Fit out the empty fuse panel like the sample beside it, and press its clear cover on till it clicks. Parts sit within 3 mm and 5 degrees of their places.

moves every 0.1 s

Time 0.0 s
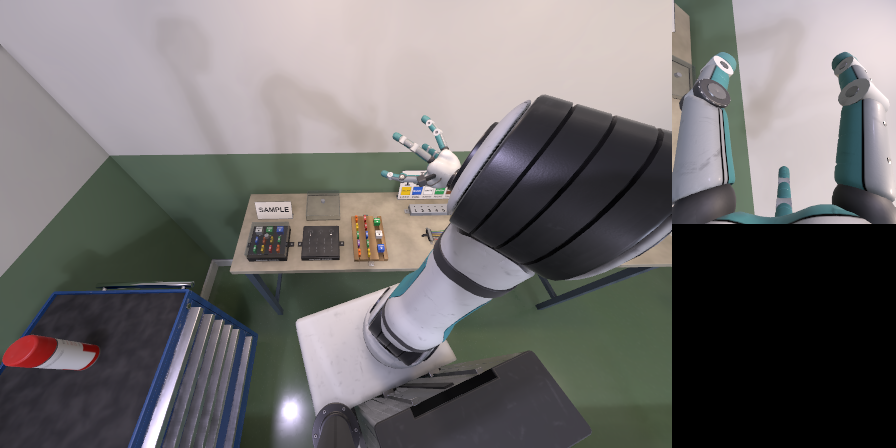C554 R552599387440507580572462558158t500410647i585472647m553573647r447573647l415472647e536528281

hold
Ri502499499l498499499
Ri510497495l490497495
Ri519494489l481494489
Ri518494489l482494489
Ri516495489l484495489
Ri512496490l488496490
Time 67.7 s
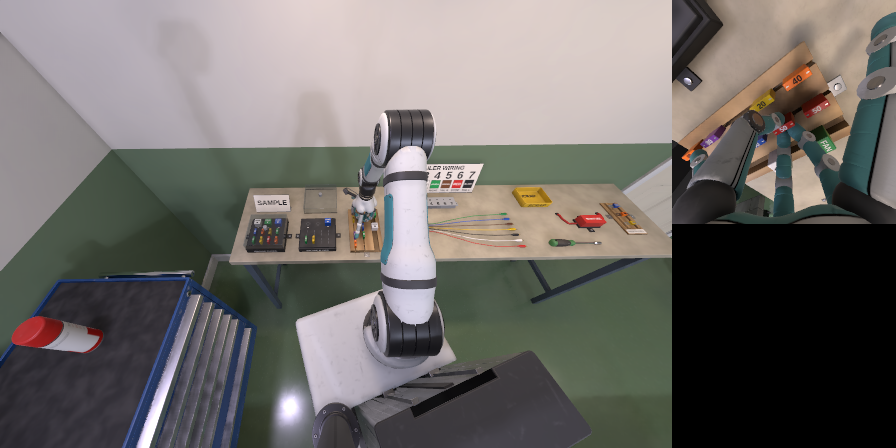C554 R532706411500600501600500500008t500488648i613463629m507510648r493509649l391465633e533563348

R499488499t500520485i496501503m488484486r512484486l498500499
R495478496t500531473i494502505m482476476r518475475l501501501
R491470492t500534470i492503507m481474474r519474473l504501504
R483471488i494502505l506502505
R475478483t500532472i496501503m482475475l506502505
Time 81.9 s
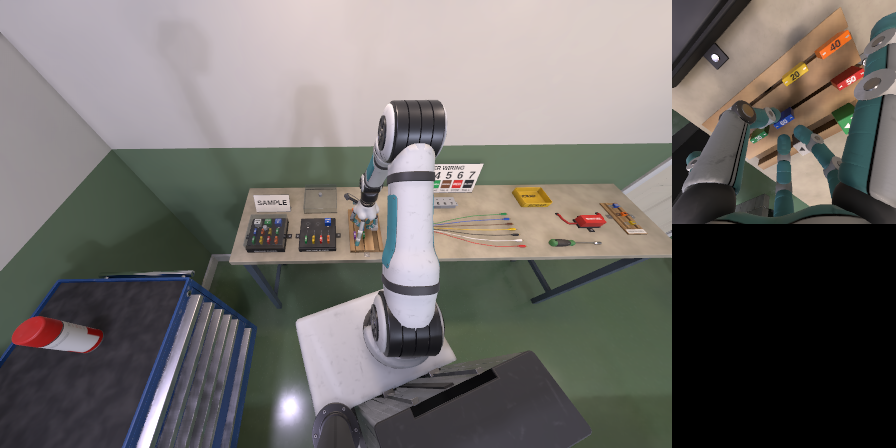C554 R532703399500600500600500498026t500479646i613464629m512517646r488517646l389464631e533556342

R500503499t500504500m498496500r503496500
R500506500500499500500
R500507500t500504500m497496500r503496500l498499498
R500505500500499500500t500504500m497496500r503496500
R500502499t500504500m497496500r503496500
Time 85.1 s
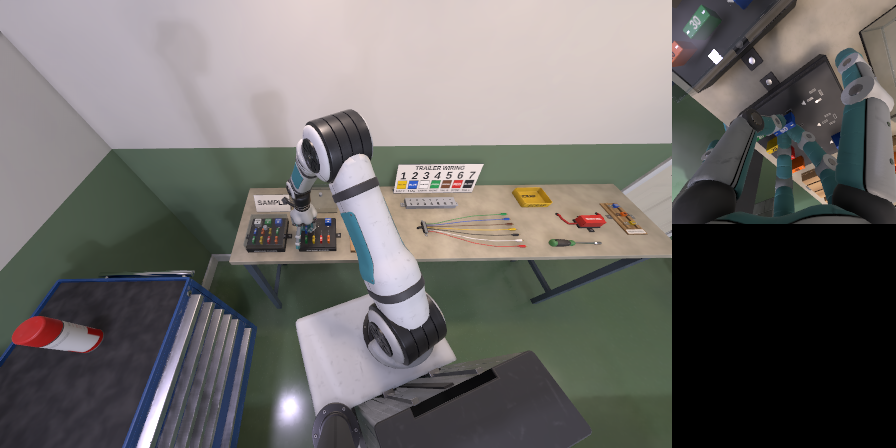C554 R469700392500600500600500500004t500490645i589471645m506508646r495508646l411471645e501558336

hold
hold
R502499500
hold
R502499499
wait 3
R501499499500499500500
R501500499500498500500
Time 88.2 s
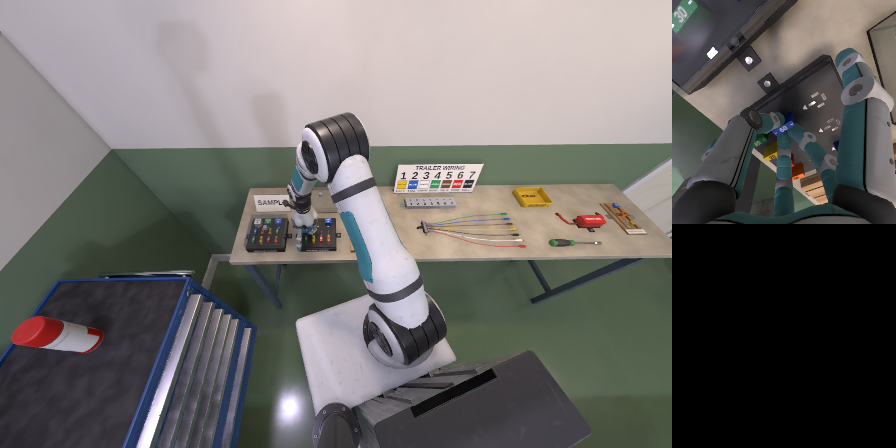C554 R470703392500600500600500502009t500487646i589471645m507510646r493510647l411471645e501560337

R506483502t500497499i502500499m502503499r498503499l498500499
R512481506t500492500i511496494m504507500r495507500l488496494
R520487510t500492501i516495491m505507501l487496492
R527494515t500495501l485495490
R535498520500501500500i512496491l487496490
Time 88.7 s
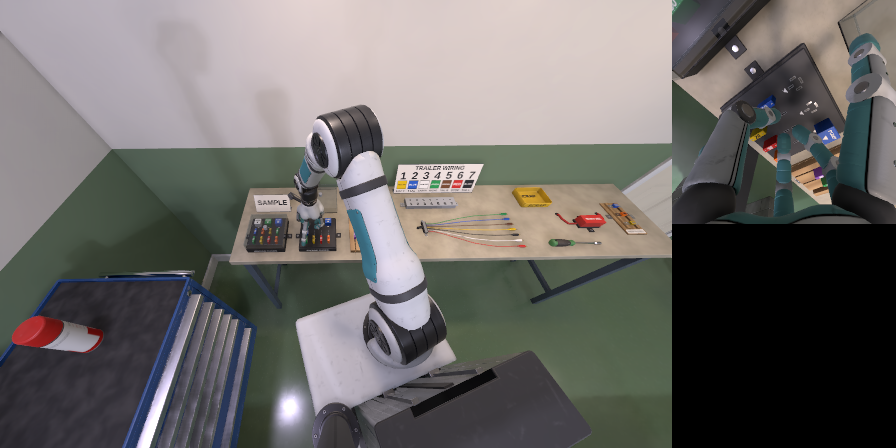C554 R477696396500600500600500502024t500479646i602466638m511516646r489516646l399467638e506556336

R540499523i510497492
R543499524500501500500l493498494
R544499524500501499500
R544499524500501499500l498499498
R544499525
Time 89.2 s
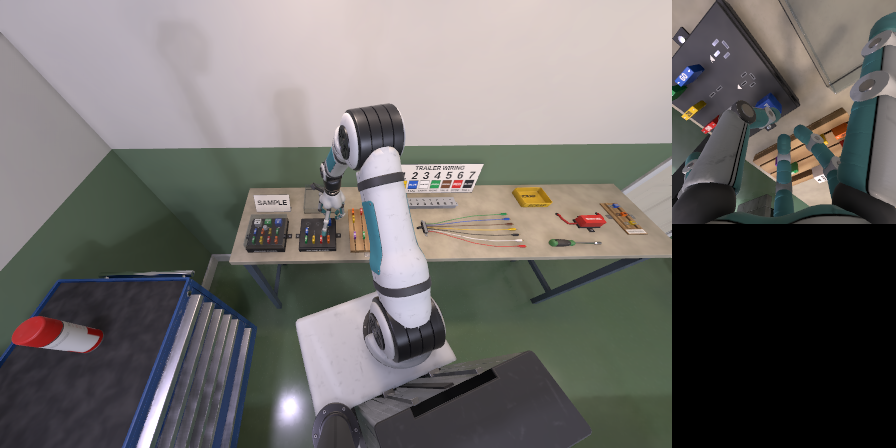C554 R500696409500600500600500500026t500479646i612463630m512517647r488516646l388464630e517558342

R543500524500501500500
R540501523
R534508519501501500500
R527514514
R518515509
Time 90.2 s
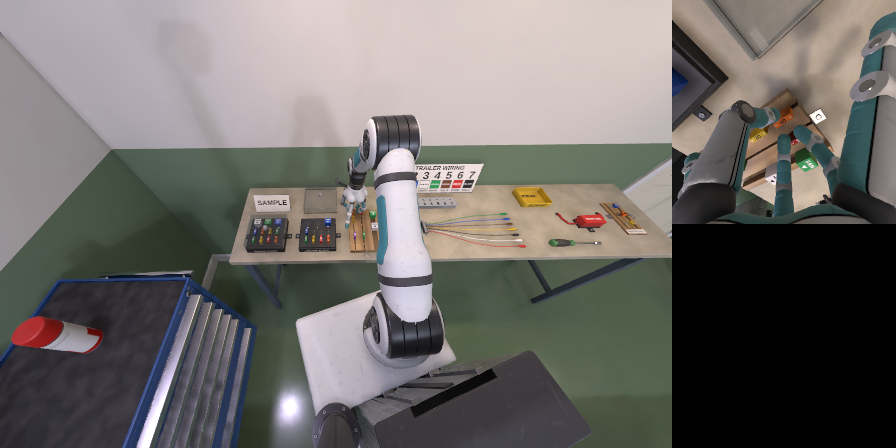C554 R523703422500600500600500498026t500479646i612463630m512517647r488517646l387464629e528567351

hold
hold
hold
R500499499
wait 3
R500504499t500503500m498497500r502497500
R500508499500499500500t500504500m497496500r503496500
R500508499500498499500m497496500
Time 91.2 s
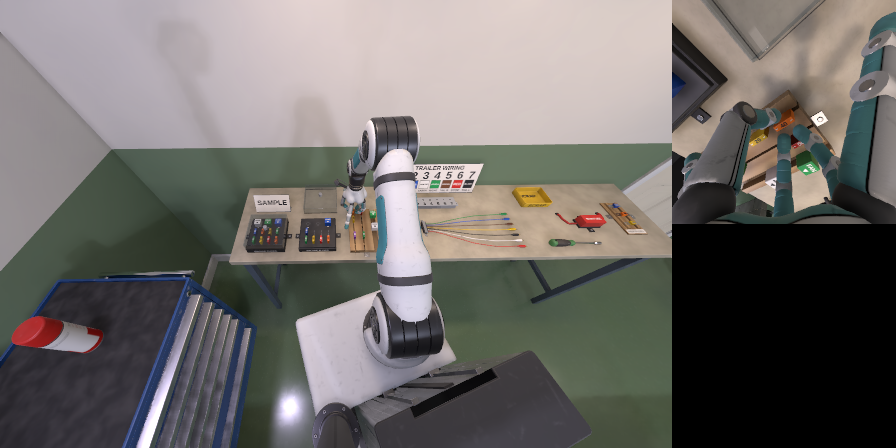C554 R522705422500600500600500499022t500481646i612463630m511515647r489515647l387464629e528568352

R500505499t500504501m497496500r503496500
Rt500504501m497496500r503496500
Rt500504500m497495500r503496500
Rt500506500m497495500r503496500
Rt500506500m496495500r503495500
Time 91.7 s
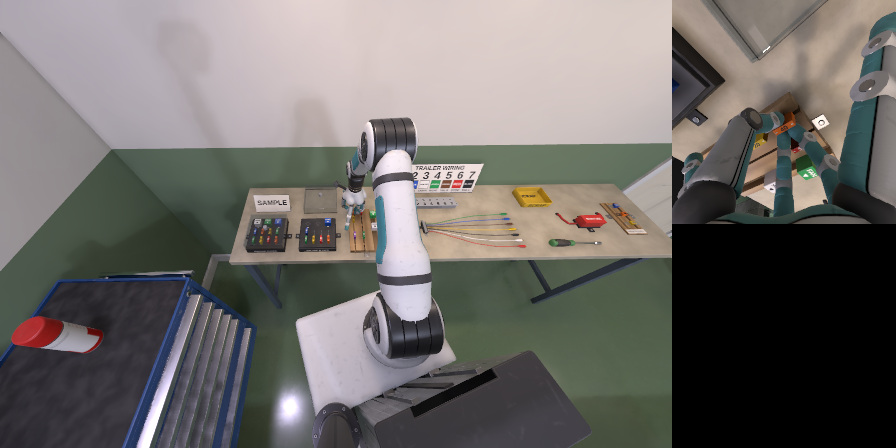C554 R522707422501600500600499500009t500487647i612463630m508510647r493510647l387464629e527569352

R500493499t500500499m498498499r504495499
R499486498t500514490i499501501m491489491r508489491l502501502
R494475495t500527479i496501503m484479481r515480481l506502505
R487467490t500536468i494502506m480473472r520474472
R477471483t500534470i494502505m481474474r519475474l506502505
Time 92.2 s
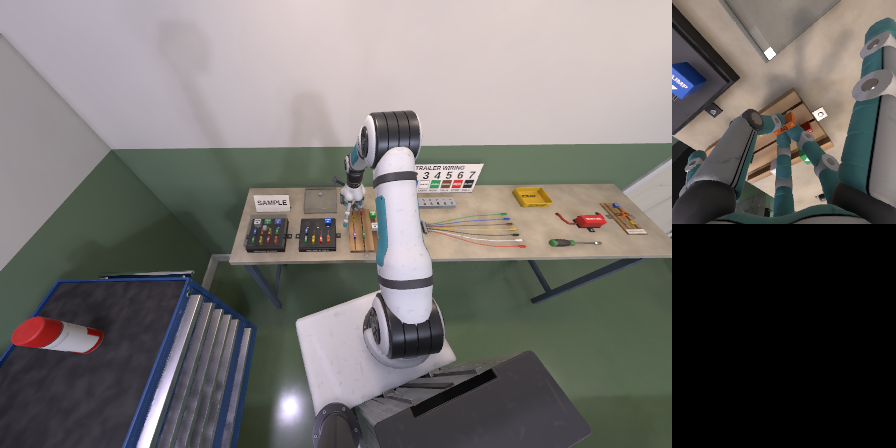C554 R519697420501600500600499500004t500489646i609465633m506508646r494507646l392465633e526562347

R469481477t500533471i494502505l506502505
R462491473i494502505l506502505
R457497470t500532472i494502504l506502504
R455499467i494502504l506502504
R455499467i495502503l507502504
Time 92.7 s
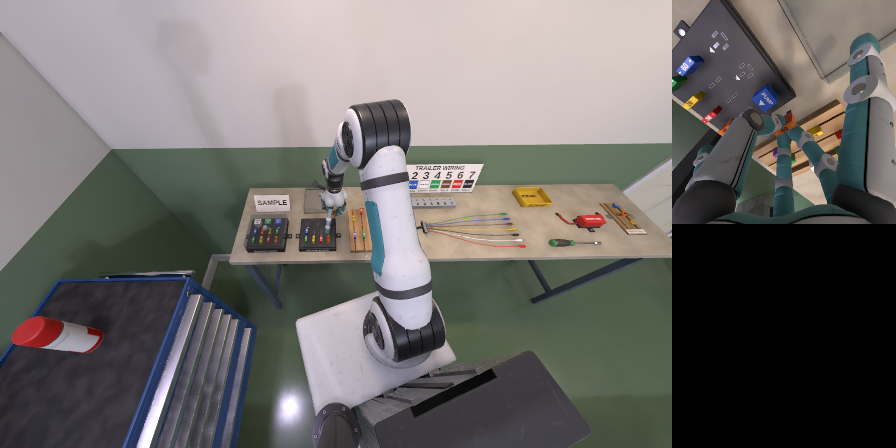C554 R498692405501600500600499500003t500490645i600467640m506508646r495508646l400468639e516554338

R458499469i494502504l507502504
R462501472i494502503l507502504
R470508478l507502504
R479515484
R488517491t500532473i496501502
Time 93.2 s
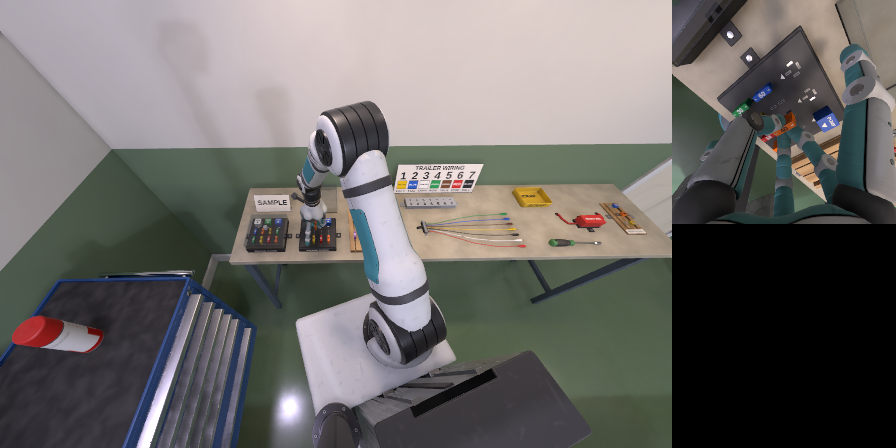C554 R479696393501600500600499500003t500490645i593470643m506508646r495508646l409471645e507554335

R495514495
R500507498500500501500
R501502499
hold
hold
hold
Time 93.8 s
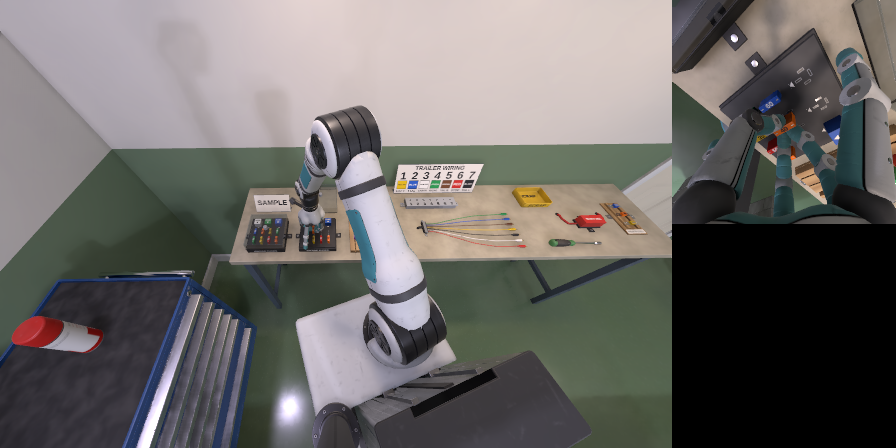C554 R477700392501600500600499500003t500490645i589471645m506508646r495508646l411471645e505556336

hold
hold
R502499500
hold
Rm482473474r519474474
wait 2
R502499499
R503499499
R503501499500499500500
R502503499
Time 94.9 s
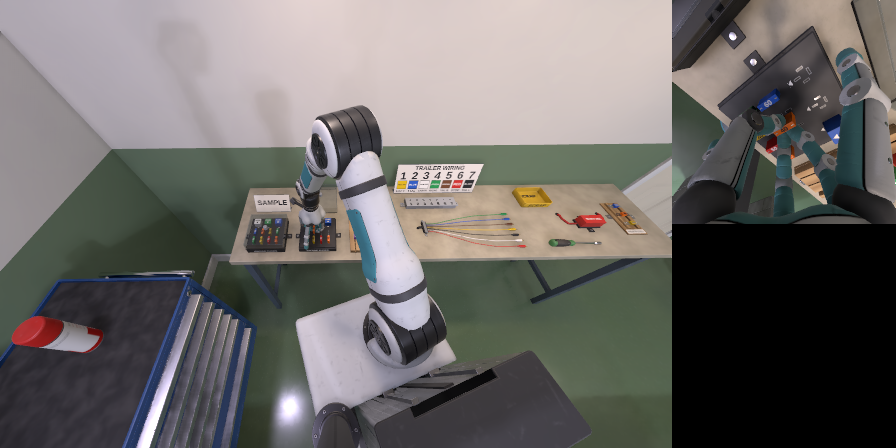C554 R478700391501600500600499500003t500490645i589471645m506507646r495508646l411471645e505556336

R501504499
R501504499
R502504499
R502505499
R501506500
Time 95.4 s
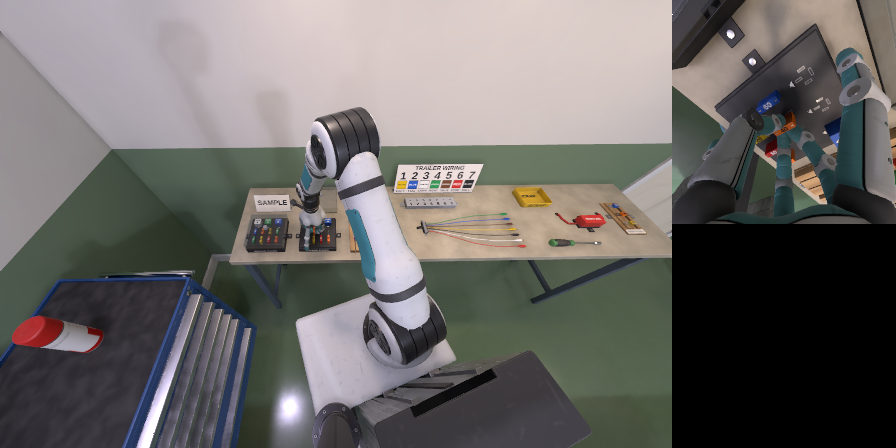C554 R478702391501600500600499501003t500490645i589471645m506508646r495508646l411471645e504558337

R501507499
R502508499
R502509499
R502510499
R502509498
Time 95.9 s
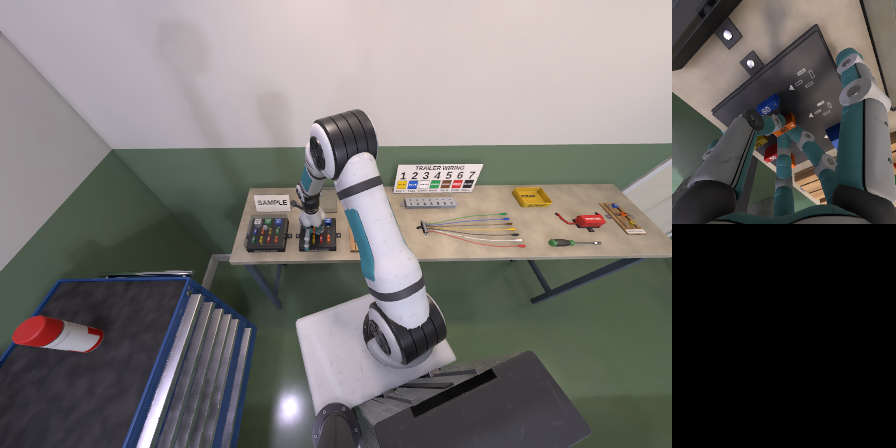C554 R477704392501600500600499501003t500490645i589471645m506507646r495507646l411471645e504559339

R502510498t500533472m481474474
hold
hold
R502504498t500518488m490486489r510486489
R502500498t500499500m500499500r500499500
R502499498m500501500r500501500
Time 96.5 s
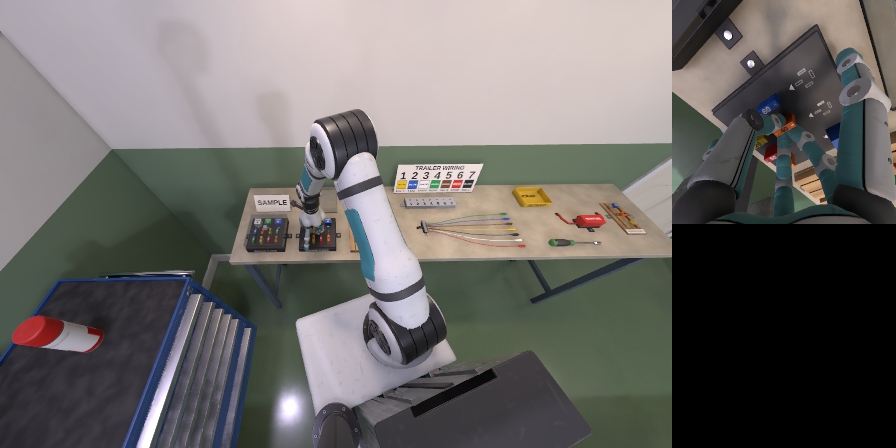C554 R477704392501600500600499501005t500489646i589471645m506508646r494508646l411471645e504559338

R502498498
R502494499t500501499m500500499r500500499
R503489499t500500499m500500499r500500499
R507483501t500496499i502500499m502503499r498503499l498500499
R512480504t500491499i512496493m505507500r495507500l488496493
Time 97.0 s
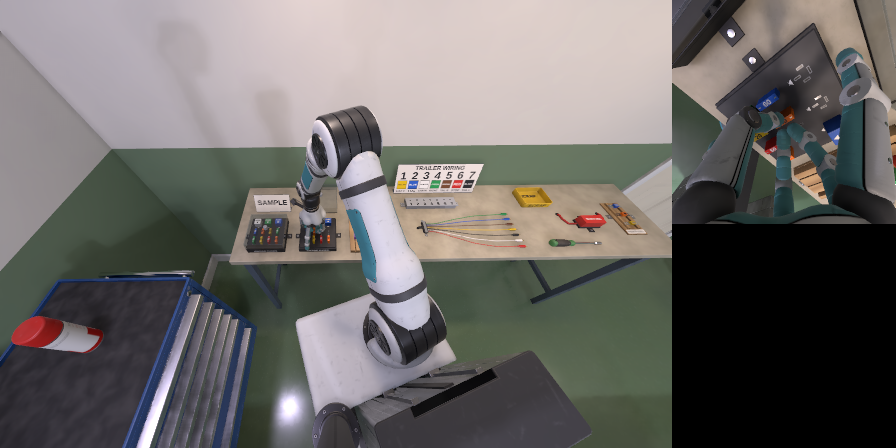C554 R479700392501600500600499501009t500486645i589471645m508509646r493509646l411471645e506556336

R520486508500501501500t500492501i516495490r495507501l483494489
R527494511t500496501i516495490m504506501r496506501l483494488
R536499515500501500500i512496491l488496491
R542499518i509497493l492497493
R545500519500501500500l495498496
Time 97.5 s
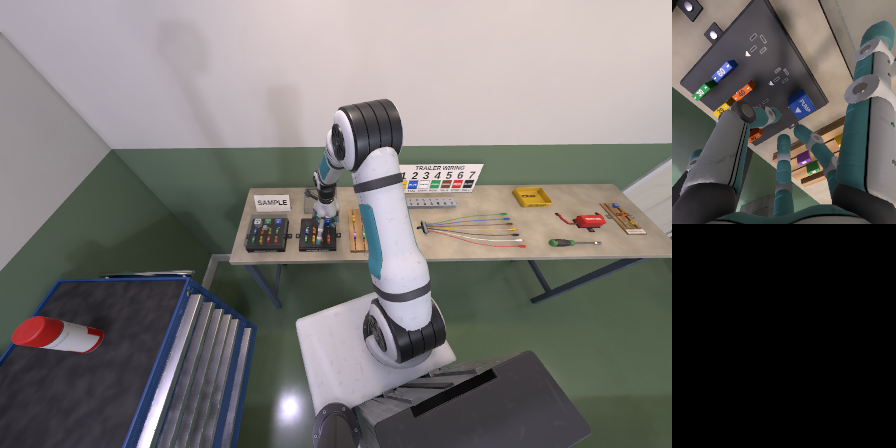C554 R495696398500600500600500499026t500479646i608465633m513517647r488517647l391464632e515554338

R546500519500502500500l497499497
R545500519i503499497
R542501518l499500499
R535507515500501500500i502499498
R528514511i503499497
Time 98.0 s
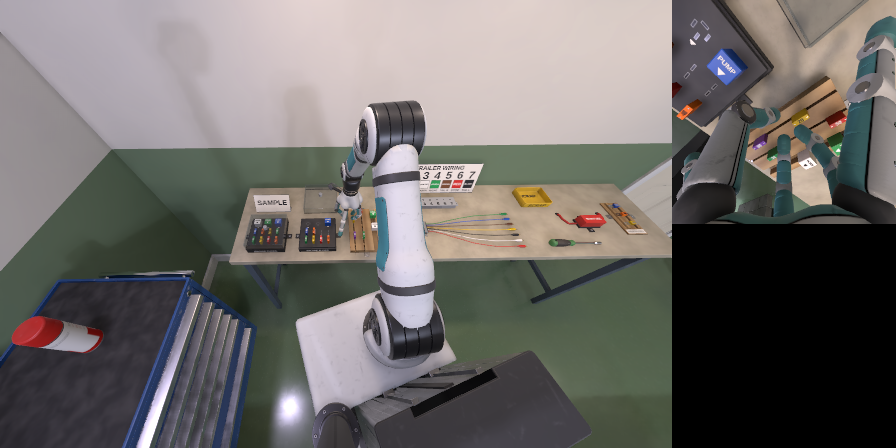C554 R517698408499600499600501497026t500479646i611464631m513517647r488517647l387463629e526557343

R519515507
R512512504i501500499
R505506502i501500499
hold
Ri502499498
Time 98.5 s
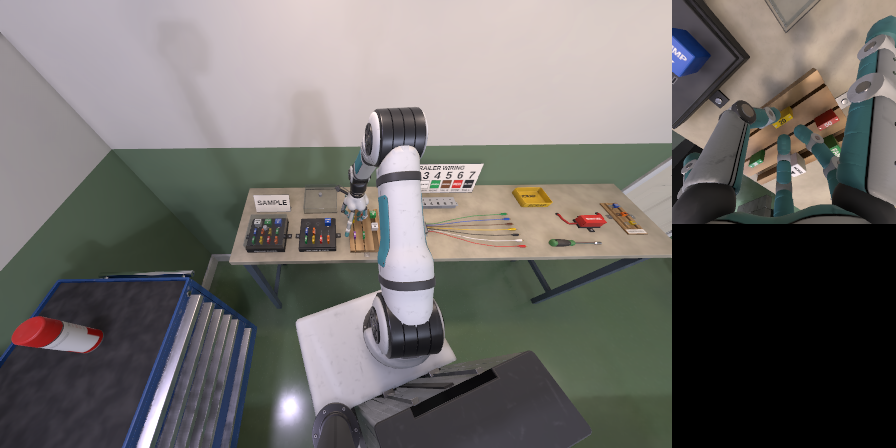C554 R523703411499600499600501497026t500479646i611464631m513517647r488517647l387463629e528561347

hold
hold
R501499499
R501500499t500501500m498498500r501498500
R500503499501499500500t500504500m497496500r503496500
R499507499501497499500m497496500r503496500
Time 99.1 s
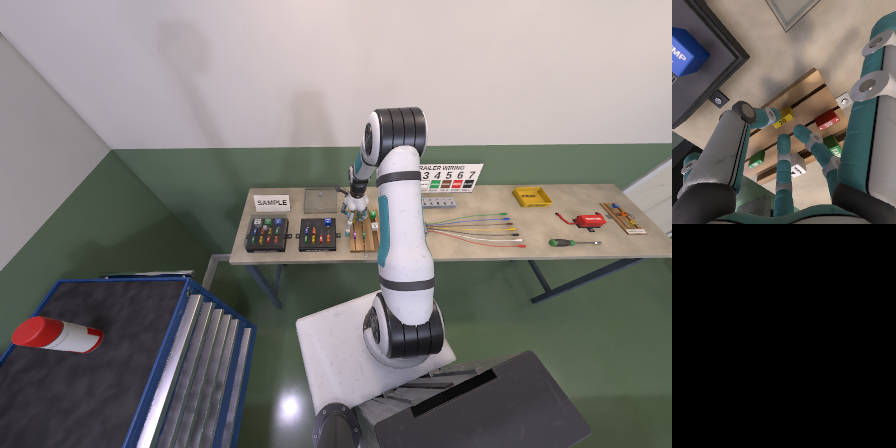C554 R523704411500600500600500497024t500480646i613463629m512516647r488516647l387463629e528561347

R499507499t500504501m497495500r503496500
R499506499500499500500t500504501m496495500r503495500
R500503499t500505500m496495500r503496500
Rt500506499m496495499r504495499
Rt500506499m496495499r504495499
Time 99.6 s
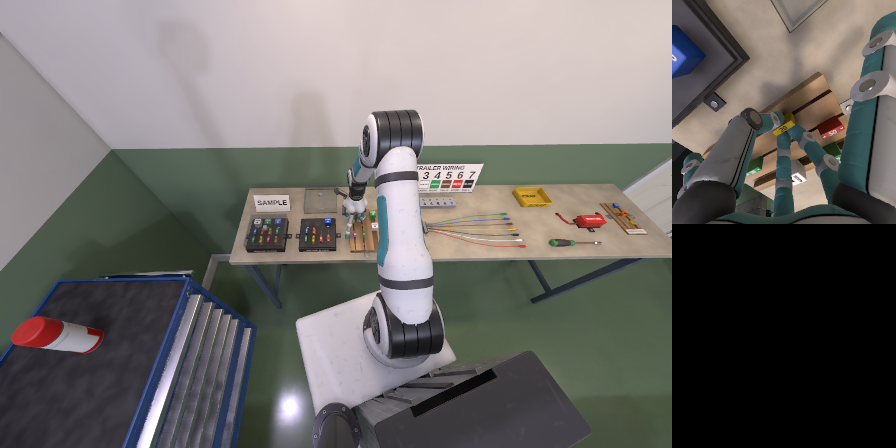C554 R522707410500600500600500500009t500487647i613463629m507510648r492510647l387463629e528563348

R501498499t500501499m497496500r503497499
R501493499t500514491i498501501m492489491r508489492l503501503
R499486498t500527480i496502504m484479481r515480482l506502505
R493475496t500535470i493502506m480473471r520474473l506502505
R486467492i493502506m481474473l506502505
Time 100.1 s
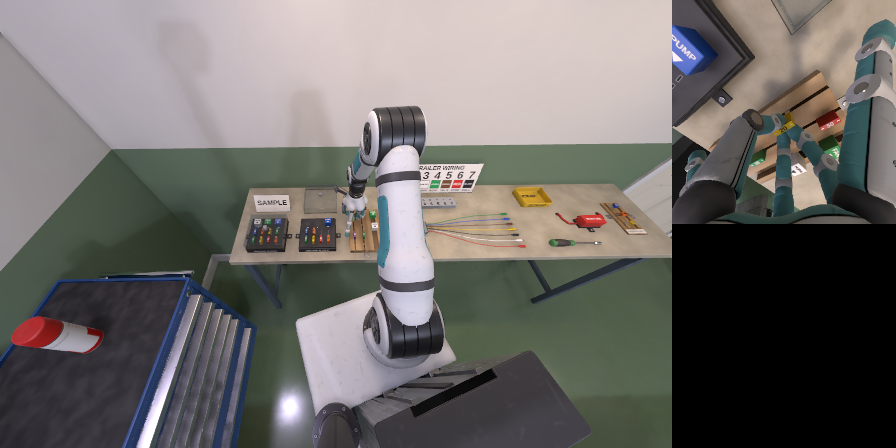C554 R521701410500600500600500500004t500489646i608465633m505507647r494508646l392465633e527559345

R476471486i493502505l506502505
R468481482i494502505r518475475l506502505
R459491478l506502504
R454497475i495502503l506502504
R455500475i497501502m481473473l506502504
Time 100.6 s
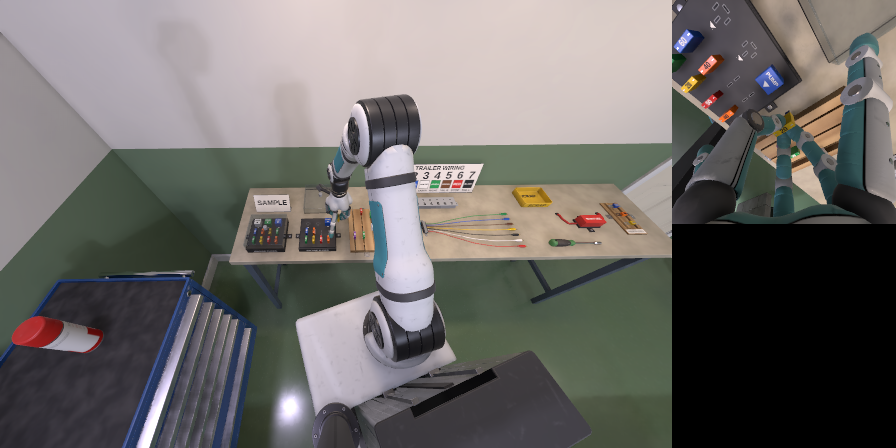C554 R502692400501600501600499500003t500490645i600467640m505508646r494508646l400467639e518551336

R459501477l507502504
R468507482i497501502l507502504
R477515486
R487517492i498501501l505502502
R495515496
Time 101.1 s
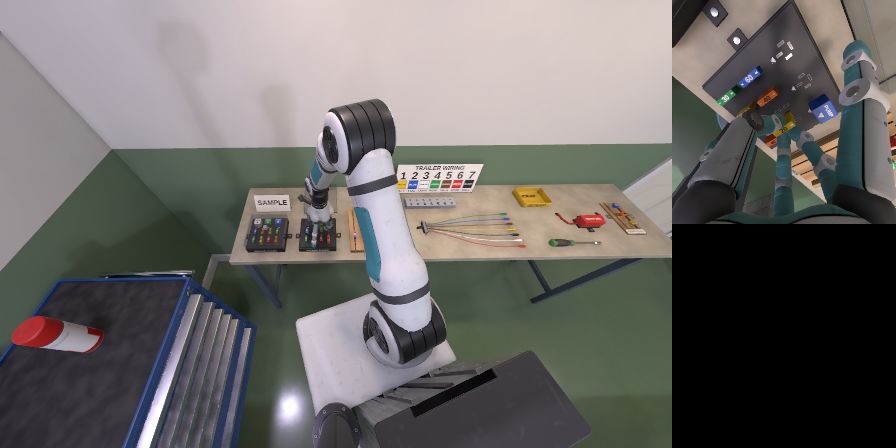C554 R486698392501600500600499500003t500490645i596469643m505507646r494508646l408470644e510553335

R500508498
Ri498500501
hold
hold
R501499500
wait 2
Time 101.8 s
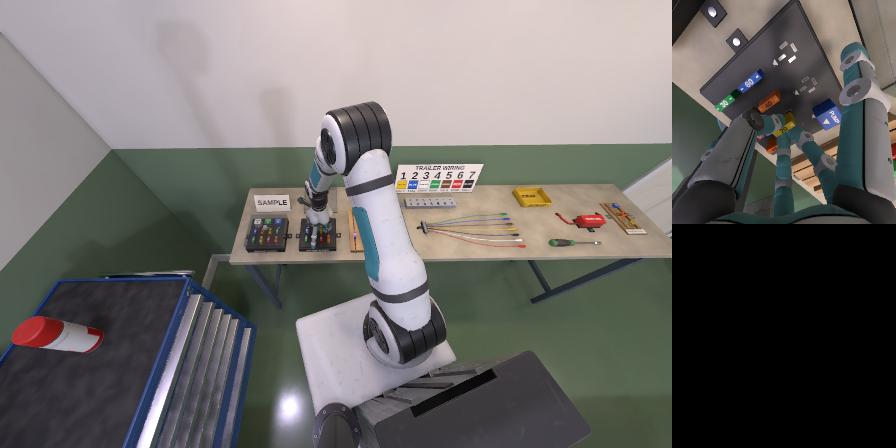C554 R485700392500600500600500500003t500490645i594469643m505507646r494508646l411471645e509555336

hold
R502499500
R503500500
R503501500
R502503500
R501504500
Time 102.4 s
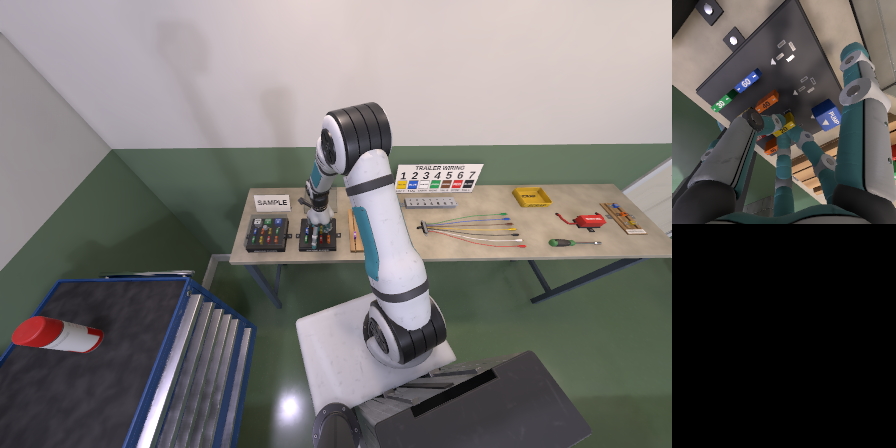C554 R486701392500600500600500500003t500490645i594469643m505507646r494508646l411471645e509555337

R501504500
R501505499
R501506499
R501506499
R501506499
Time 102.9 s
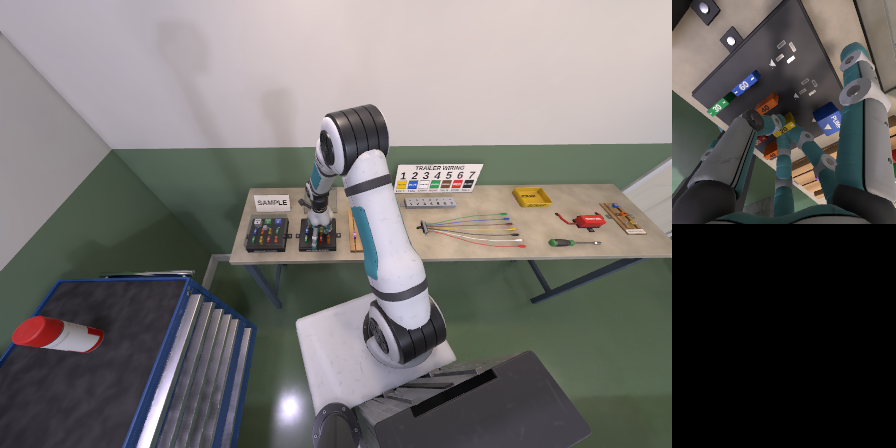C554 R486703392500600500600500500003t500490645i594469643m505508646r494508646l411471645e508557338

R501508499
R502509499t500532473i499501500m481472472r517475476
R502509499
R502510500
R502510500t500533472i497501501m481474474r519475475
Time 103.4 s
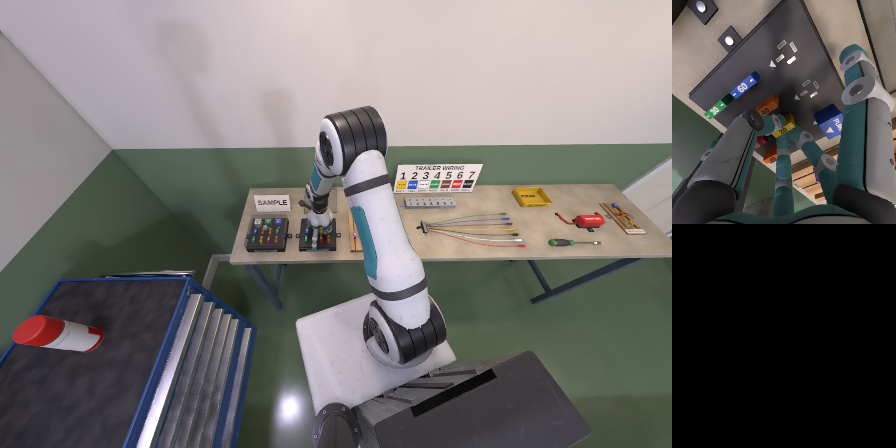C554 R485704393500600501600500500003t500490645i593470644m505507646r494507646l411471645e508558340

hold
hold
R502505499t500518488i499500500m490485489r510486489
R502500499t500499500i502499499m500499500r500499500
R502499500m500501500r499500500
R502498500
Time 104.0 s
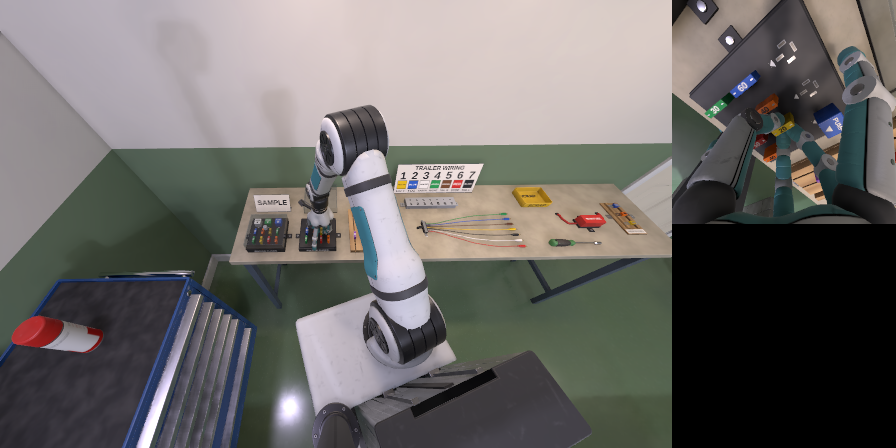C554 R486704392500600500600500500007t500487646i591470644m506508647r493508647l411471645e508557338

R502493499t500501499i501500500m500501499r500501499
R503487499t500500499i502500499m500501499r500501499l498500499
R509482499t500497499i503499499m503504499r498504499l497499499
R518482498t500491499i511496493m506508500r496507500l487496493
R529488497t500492501i514495491l484495491
